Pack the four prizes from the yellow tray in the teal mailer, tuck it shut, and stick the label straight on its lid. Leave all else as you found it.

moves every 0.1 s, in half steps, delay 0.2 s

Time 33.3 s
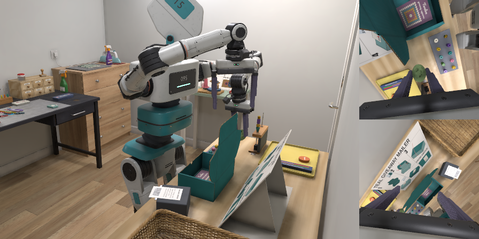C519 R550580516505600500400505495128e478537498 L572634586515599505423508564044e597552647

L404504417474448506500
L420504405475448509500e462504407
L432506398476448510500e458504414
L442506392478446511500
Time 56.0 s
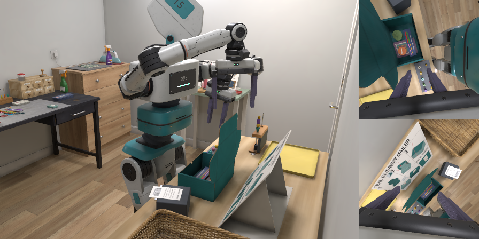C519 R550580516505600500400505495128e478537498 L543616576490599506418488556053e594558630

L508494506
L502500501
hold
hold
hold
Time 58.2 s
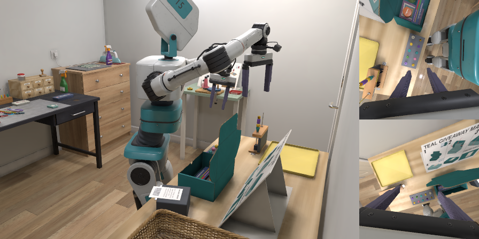C519 R586580577504600503420505441128e533537520 L549613628486599499401486501053e560556700

B493500574
B493500570
B494500565
B495499559
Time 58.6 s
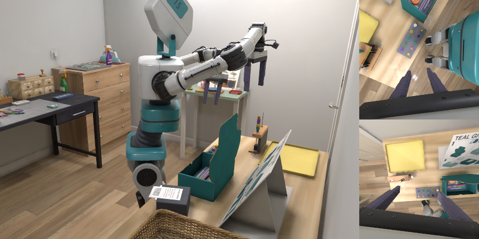C519 R589580605503600504436505424128e551537538 L541613646487599496403486478053e536556719

B495499552
R499500497 B496500544
B497500536
B497500528
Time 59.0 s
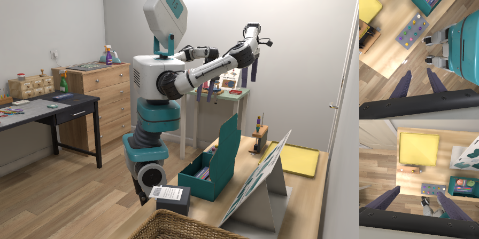C519 R587580626503600504450505414128e562537554 L533613658487599494409486462053e514556729

L501500498 B498500519
R501500498 B499500509
R502500496 L501500498 B496500502
B486500500
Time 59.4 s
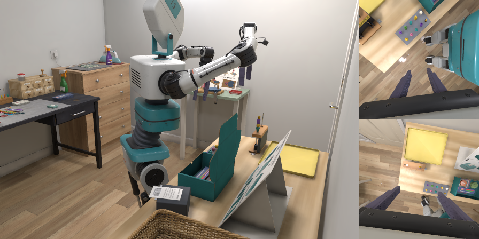C519 R585580635503600504456505410128e566537563 L529613663488599493412486455053e503556733

B472500500
R494496499 B458500500
B448500500
B442500500
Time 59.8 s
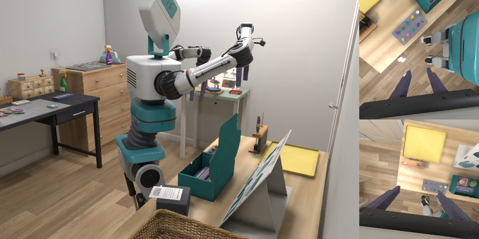C519 R578580632502600504456505410128e561537560 L522613659487599493412486455053e497556731

B440500500
B441500500
B445500500
B453500500
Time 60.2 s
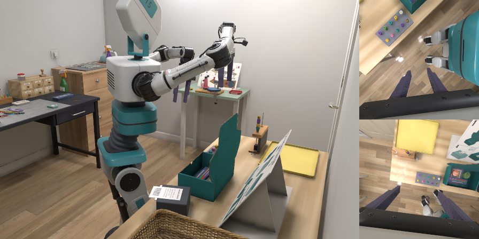C519 R555580621502600505456505410128e538537551 L498613649488599493412486455053e474556721

B465500500
B478500500
hold
B499500495
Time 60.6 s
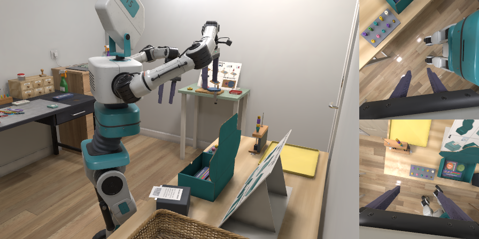C519 R537580614503600505457506410128e519537542 L480613641488599493412487455053e455556713

B500500485
B499500474
R497498496 B498500464
R499500497 L501500498 B497500455
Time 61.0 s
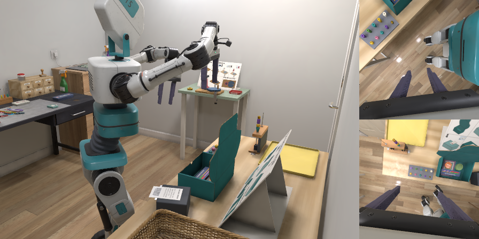C519 R537580610503600504454505411128e516537540 L481613640488599493411486458053e455556711

B497500447
B497500439
B496500433
B496500428
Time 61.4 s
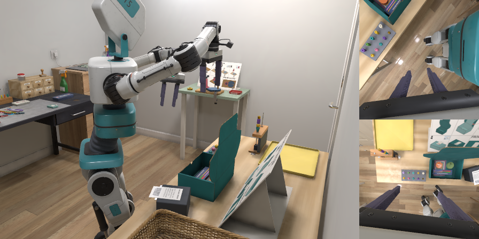C519 R536580591503600504442505419128e507537526 L486613629487599495405486471053e469556704

R499500497 B496500424
L499500497 B496501421
B496501421
B496500422
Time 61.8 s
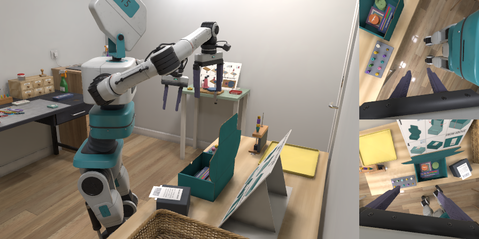C519 R530580563504600503425505434128e488537507 L489613611486599499401486493053e490556689

B497500424
B497500427
B497500431
B497500438
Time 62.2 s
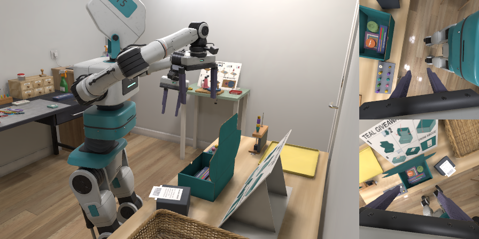C519 R518580536505600502412505454128e462537491 L489613592486599502402486516053e508556667

B497501445
R501500503 L501500503 B498500453
B498500463
R502500501 B499500473
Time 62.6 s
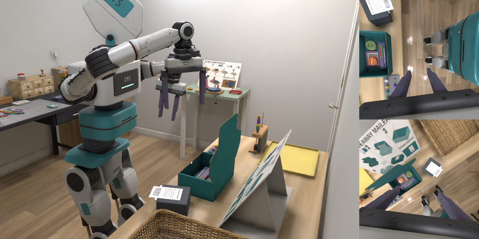C519 R504580518505600502405505471128e440537483 L485613578487599504407486534053e518556647

B499500483
R503500504 L501500503
L502500501
hold
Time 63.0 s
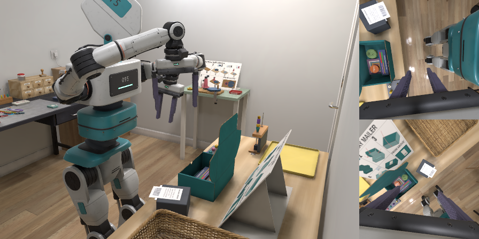C519 R497580511505600501403505478128e429537481 L483613572487599505410486541053e522556638

hold
hold
R506512492504506500492 L529496497500502500500
R517526482511514501477 L564492496500502500496
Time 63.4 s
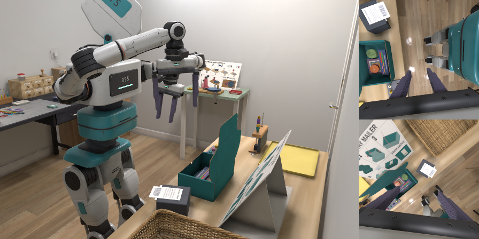C519 R498580512505600501403505477128e430537481 L484613573487599505410486540053e522556638

R526542469517524502500 L595490492498504499500
R532552461523528503460 L614488491499506497493
R537558456524530506500 L623488491499504497500e500498509
R541560454524532506464 L626488490497504496497
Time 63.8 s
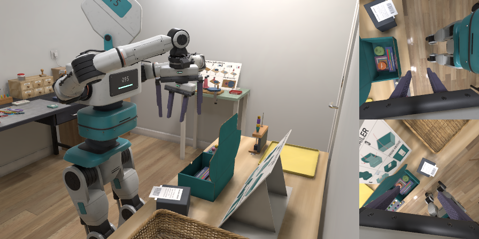C519 R502587507504599510401505491118e430541479 L499611571487599505411486543046e522557640

R543558450522532505500 L627488491498502495500
R545554449518534505482 L627490491498502492497
R551550448514534503500 L626490493498502492500
R556546451510536499489 L628490494497502489500e495488468
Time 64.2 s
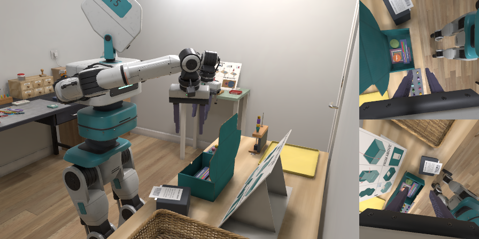C519 R511599496504596527401500515060e434551478 L526608570489599504411488545040e522558640

R551542459505532496500 L628492494497500489500e490486459
R542538473500526496495 L624494494495502488496e490490447
R534542487498518495500 L608510494497502489500e486500449
R527544496498512495500 L585526494497500489500
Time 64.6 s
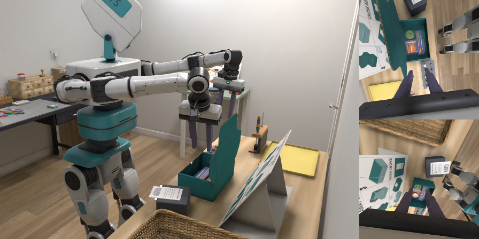C519 R522609487511594532408498539036e441557481 L554607569494600502411494546036e521556632

R519540503499508497500 L553538494499500490500
R511532506 L527542496
R504518505 L513528498
R501506503
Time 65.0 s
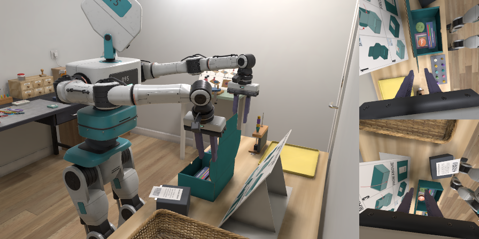C519 R527618486516594531412500547036e443562482 L569613568499600500412499547036e519558623

hold
hold
R502524508 L501526498500502500500
R503548515500502500500 L501550498
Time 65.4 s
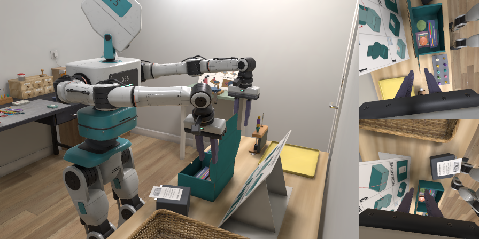C519 R527620487516594530412500547036e443563482 L570615568500600500412500547036e520559622

R507558517 L501562498
R509552516 L501556498
R508542515 L498546499
R505532512500500500463 L500534500498500499464
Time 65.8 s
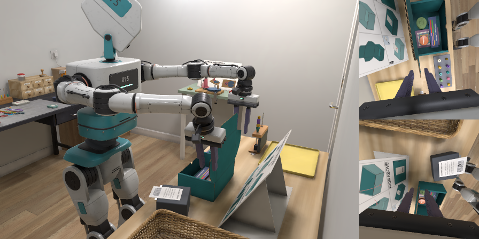C519 R528629490516594530412500548036e443566481 L570625568500600500412500547036e521564623

R503518506 L500520500
hold
hold
hold
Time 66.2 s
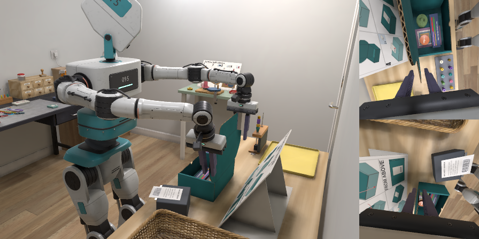C519 R529635492516594530412500548011e444570482 L570632568500600500412500547036e521568625

hold
hold
hold
R498498499500502500500 L499500502500498500500
R494498503500512500500 L494500503500488500500
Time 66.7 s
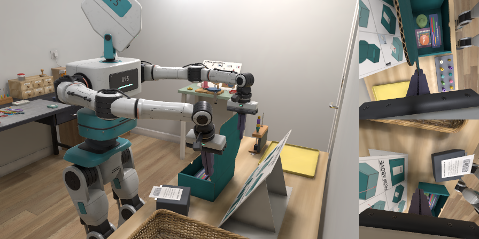C519 R529635492516594530412500548002e444570482 L570632568500600500412500547002e521568625

R489498508500526500500 L488500505500476500500
R484500512500534500500 L486500506502468501500e501494519
R481500515500536500500 L482500504502462501500
R483500516502538501500 L482500504502460501500
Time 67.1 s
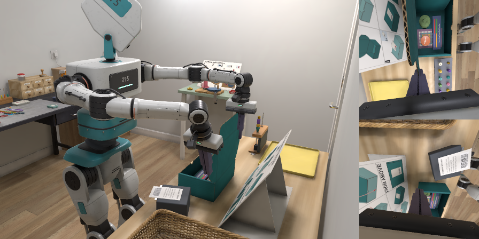C519 R527635493520594527419500559002e440569478 L569632569500600499407501536002e522568627

R486498517502538501500 L480500503502462501500
R487498520500538500500e477478488 L480500503502462501500
R487498520500538500500e480474491 L479500500500462500500e503496511
R489498521500538500500 L480498499502460501500
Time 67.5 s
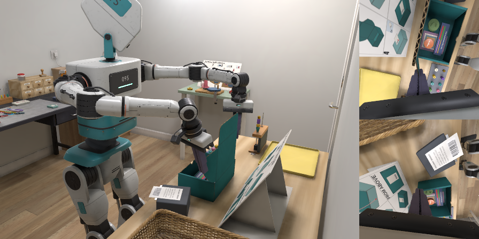C519 R524635496527594521439500579002e432567473 L565632569500600500400500508002e523568631

R491498520502538501500 L480500499502460501500
R493500521500538500500 L480500496500462500500
R492500523500538500500 L480500496500462500500
R494500524498538499500 L480500494498462499500
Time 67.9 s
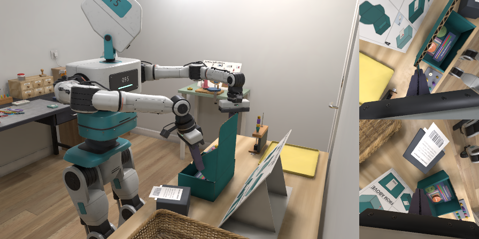C519 R521635501532594512465500594002e428562471 L561631569501600500402501478002e523567634

R497502523499538497500 L480502494498462499500
R497502523499538497500 L480502491497462496500
R497502523499538497500 L480502491497462496500e501494507
R498502524498538495500 L482502491496462495500
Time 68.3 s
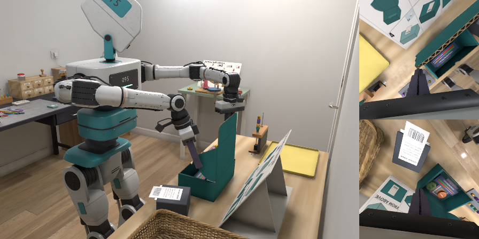C519 R520636506536593501493501600002e429558472 L557632568502600499413501451002e523568637

R500504525498538495500 L482504491496462495500
R500504525499538493500 L482504491494464494500
R500506525499536490500 L482506491492464494500
R501508523497536489500 L481508490490464493500
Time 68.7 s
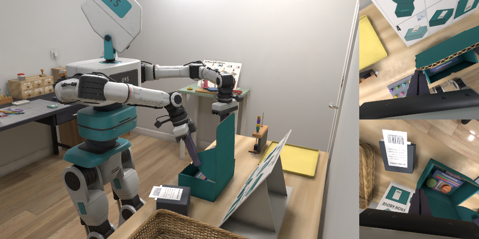C519 R520636511539591489523502597002e433555476 L553632566507600497431502428002e523567639

R501510523498534487500e531496526 L481510492489466492500
R497516519494528481500e528498524 L480514494485472485500
R493520517491520475500e523512517 L479518500483478477500
R488524514487512470500e520520513 L478524507481488472500
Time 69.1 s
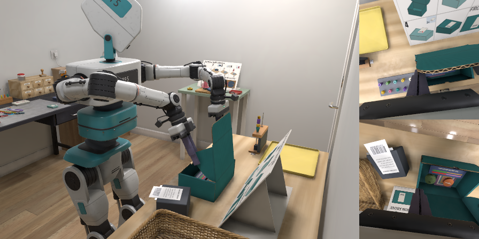C519 R520638516544587476547500588002e440555481 L549634564515599492452500412002e524568642

R486528509484504471500 L481528510482498470500
R488530505481496472500 L484530512483504468500
R488530501478494473500 L487530511486506467500
R491526500481494476500 L490528510488506471500
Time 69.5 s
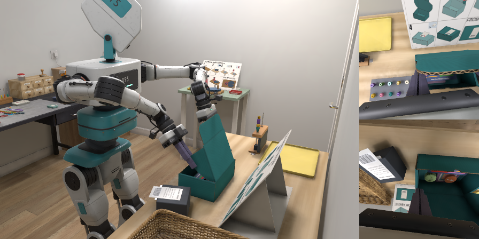C519 R517644518561571465552497585002e444559484 L544639565537591480457498410002e523570652

R493520501484494480500 L493524510490506476500e496518520
R496512500 L494514506496504486500
L499506502499502497500
R500500500499500502500
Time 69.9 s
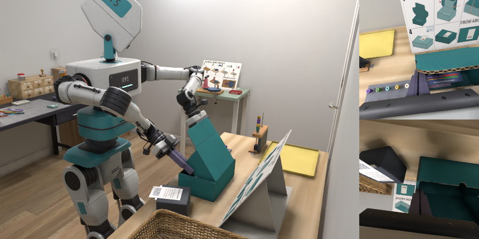C519 R515649518575553460548500588002e448569487 L542644567554579471453500412002e522575658

hold
R500500500500500500500
hold
L500500500500500500500
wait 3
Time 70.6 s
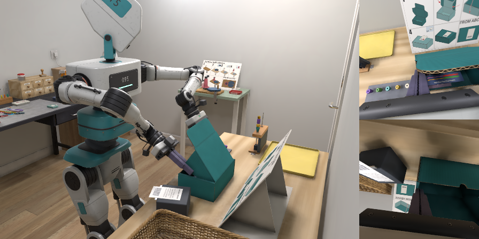C519 R515649518575553460547500588002e448569487 L542644567554579471453500412002e522576659

hold
hold
hold
hold
L500500500500500500512
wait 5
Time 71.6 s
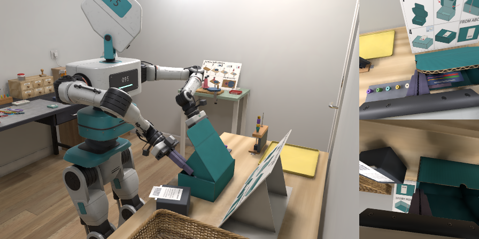C519 R515649518575553460547500588002e448569487 L542644567554579471453500412012e522575659

hold
L490486506
L476464515
L467450519
L466450520499500502504
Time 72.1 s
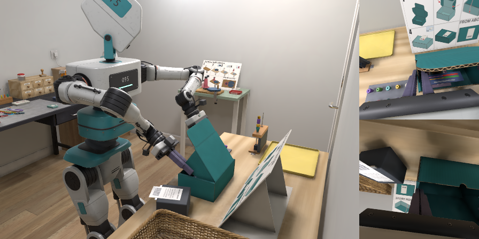C519 R515649518575553460547500588002e448569487 L541643568554579471453500412014e522575659

L479460523496492507500
L498474524493478517510
L513482527488466526500e493484526
L517482532486460531513
